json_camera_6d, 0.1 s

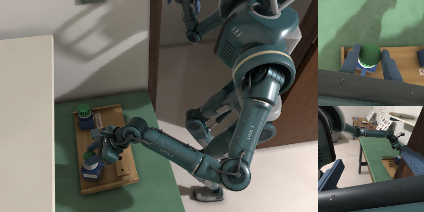R 97 -388 1041, -1 81 -59, -92 -24 -31, 110. L -225 160 876, -75 44 49, -2 -76 65, 40. Base. Camera 918, 5 -65 -76
{"right": {"position": [0.097, -0.388, 1.041], "rotation": [0.396, -0.539, -0.743, -0.918, -0.243, -0.312], "gripper": 0.110}, "left": {"position": [-0.225, 0.160, 0.876], "rotation": [-0.657, -0.477, -0.584, -0.021, -0.762, 0.647], "gripper": 0.040}, "base": [0.000, 0.000, 0.000]}

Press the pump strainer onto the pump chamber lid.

{"right": {"position": [0.097, -0.388, 1.041], "rotation": [0.396, -0.540, -0.743, -0.918, -0.243, -0.313], "gripper": 0.110}, "left": {"position": [-0.230, 0.164, 0.880], "rotation": [-0.655, -0.479, -0.584, -0.021, -0.762, 0.648], "gripper": 0.001}, "base": [0.000, 0.000, 0.000]}
